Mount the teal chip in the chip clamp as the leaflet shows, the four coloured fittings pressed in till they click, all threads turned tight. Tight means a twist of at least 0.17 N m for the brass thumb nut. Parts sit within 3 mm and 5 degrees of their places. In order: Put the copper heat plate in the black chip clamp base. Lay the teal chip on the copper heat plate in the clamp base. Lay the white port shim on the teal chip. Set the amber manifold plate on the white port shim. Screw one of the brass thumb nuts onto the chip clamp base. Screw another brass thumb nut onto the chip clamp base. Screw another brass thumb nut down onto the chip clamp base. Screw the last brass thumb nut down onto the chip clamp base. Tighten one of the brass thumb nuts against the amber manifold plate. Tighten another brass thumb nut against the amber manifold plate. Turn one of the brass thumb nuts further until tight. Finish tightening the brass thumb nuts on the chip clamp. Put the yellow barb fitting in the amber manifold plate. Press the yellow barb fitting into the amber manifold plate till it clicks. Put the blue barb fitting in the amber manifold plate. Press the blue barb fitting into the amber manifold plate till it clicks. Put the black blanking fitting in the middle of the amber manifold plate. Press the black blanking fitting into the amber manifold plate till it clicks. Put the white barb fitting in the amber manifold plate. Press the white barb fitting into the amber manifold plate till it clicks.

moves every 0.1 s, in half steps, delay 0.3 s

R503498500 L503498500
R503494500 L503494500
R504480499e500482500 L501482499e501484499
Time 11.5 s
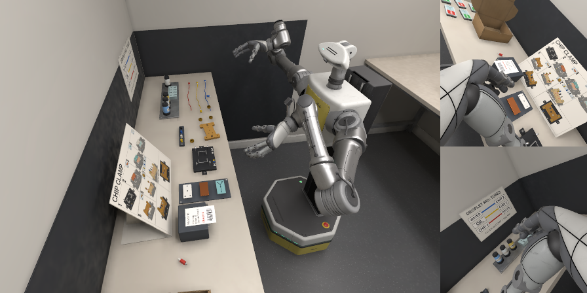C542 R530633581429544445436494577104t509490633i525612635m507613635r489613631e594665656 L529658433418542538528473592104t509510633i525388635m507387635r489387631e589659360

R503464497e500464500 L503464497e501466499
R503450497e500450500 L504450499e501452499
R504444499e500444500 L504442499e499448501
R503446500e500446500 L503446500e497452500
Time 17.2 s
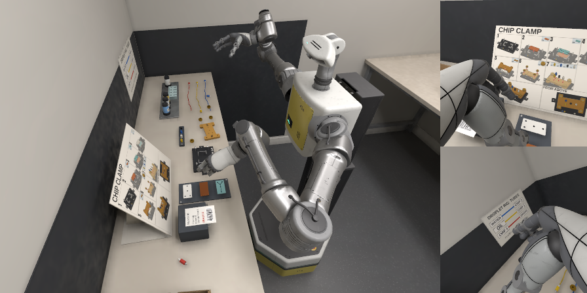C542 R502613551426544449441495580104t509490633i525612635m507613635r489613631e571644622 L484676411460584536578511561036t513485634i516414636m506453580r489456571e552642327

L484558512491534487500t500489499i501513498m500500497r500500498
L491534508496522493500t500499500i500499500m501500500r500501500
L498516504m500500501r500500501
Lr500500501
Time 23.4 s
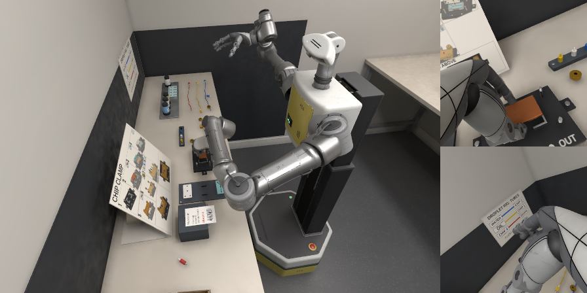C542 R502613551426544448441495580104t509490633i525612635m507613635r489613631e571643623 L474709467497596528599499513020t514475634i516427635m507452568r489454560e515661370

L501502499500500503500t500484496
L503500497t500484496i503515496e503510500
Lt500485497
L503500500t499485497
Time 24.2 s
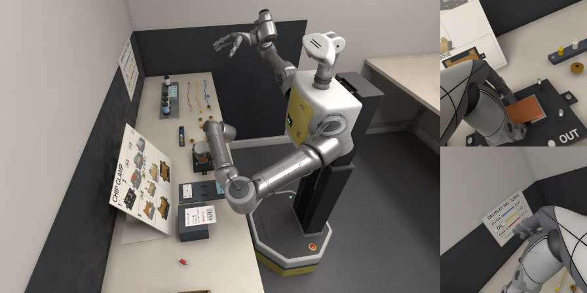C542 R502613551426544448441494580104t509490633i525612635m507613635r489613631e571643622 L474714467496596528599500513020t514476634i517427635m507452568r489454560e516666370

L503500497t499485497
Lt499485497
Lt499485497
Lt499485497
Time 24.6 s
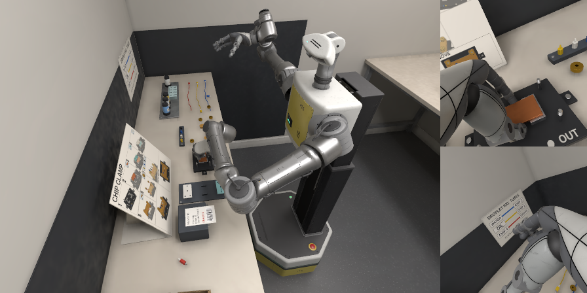C542 R502613551426544448441495580104t509490633i525612635m507613635r489613631e571643622 L474714467496596528599500513020t514475634i517427635m507452568r489454560e516666370

Lt499485497
Lt500492499i501508499
Lt500500499i500501500
Lt500501500i500499500
Lt500501500
Lt500501500i500500499
Lt500502500i500499500
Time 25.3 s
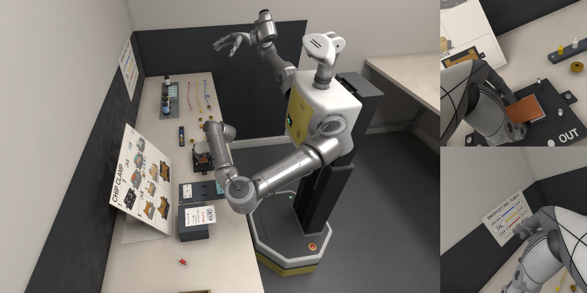C542 R502613551426544448441495580104t509490633i525612635m507613635r489613631e571643622 L474714467496596528599500514022t514476634i517425636m507452568r489454560e516666370

Lt499506500i500495500m500500501r500500501
Lt499510500i500491500m500501506r500502505
Lt498510500r500501506
Lt499508500m500500507r500501506
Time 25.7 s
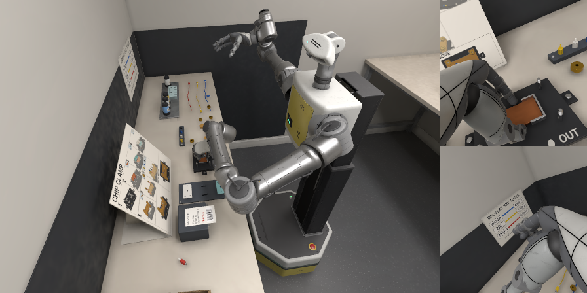C542 R502613551426544448441494580104t509490633i525612635m507613635r489613631e571643622 L474714467496596528599500513023t514477634i517425635m507452568r489454560e516666370

Lt499505500m500500506r500501506
Li499499500m500500506
L501492499t500501500r500501503
L501476499
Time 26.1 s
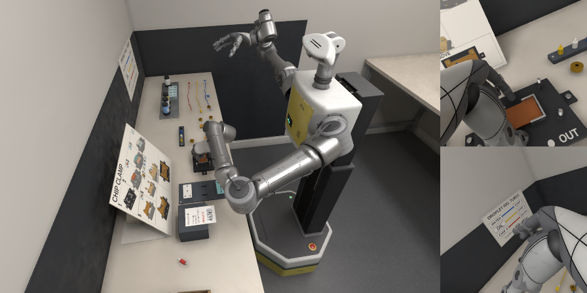C542 R502613551426544448441495580104t509490633i525612635m507613635r489613631e571643622 L474714467496596528599500513036t512487634i517416635m507453575r489455567e516666370

L508454488t500497500r500500501
L517434471498500504500t501495500
L530436444494500508500
L543454417491498511500
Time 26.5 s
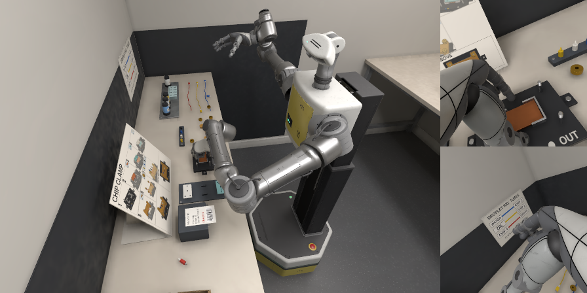C542 R502613551426544448441495580104t509490633i525612635m507613635r489613631e571643622 L474713467496596528599500514038t512489634i516416635m507453580r489457571e516665370

L552476397491498511500
L555490389496498507500e566486403
L554498387499500501500
L551508390503502494500
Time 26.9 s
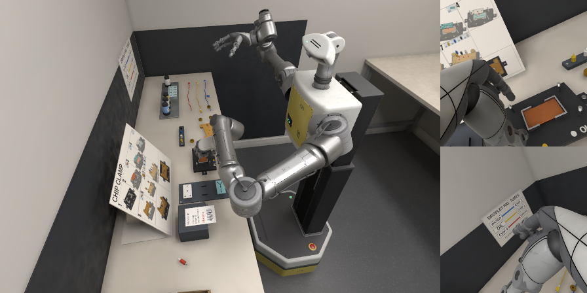C542 R502613551426544448440495580104t509490633i525612635m507613635r489613631e571644622 L480700454489597524599507514034t513484634i516416635m507453580r489456571e519656361

L546512400505502490500
L540512414506502489500
L529510435506500489500
L520508457
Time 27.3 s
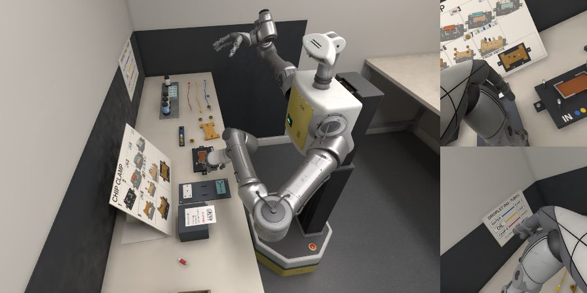C542 R502613551427544448440494580104t509490633i525612635m507613635r489613631e571644622 L491701432489597524599507514034t513484634i516416635m507453580r489456571e535653340

L512504478502500496500
L506500492
hold
hold
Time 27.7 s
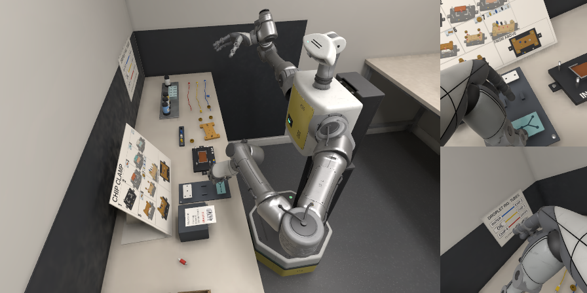C542 R503613551426544448441494580104t509490633i525612635m507613635r489613631e571644623 L496703420495596527599501514034t513484634i516416635m507453580r489456571e551649327

L501516499
L501536499
L501552499
L501556499
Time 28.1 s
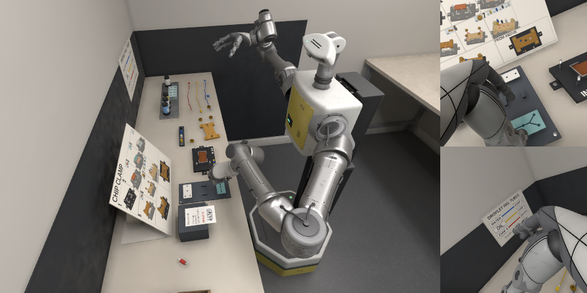C542 R502613551426544448441495580104t509490633i525612635m507613635r489613631e571644623 L497703420496596527599501514034t513484634i516416635m507453580r489456571e552648327

L503546500
L503530500500500500500
L503514500
hold
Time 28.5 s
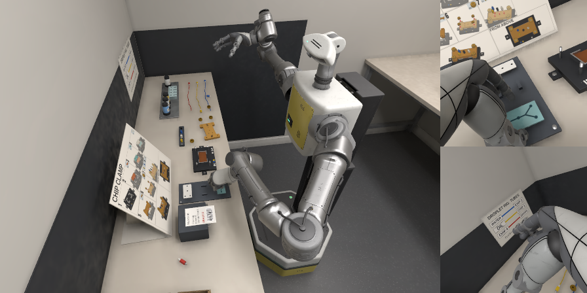C542 R502613551426544449441494580104t509490633i525612635m507613635r489613631e571644622 L496714420496596527599500514034t513484634i516416635m507453580r489456571e553654327

hold
L501500499t500500501
Lt500501501i500502500
Lt500498500i500505500
Lt500496500
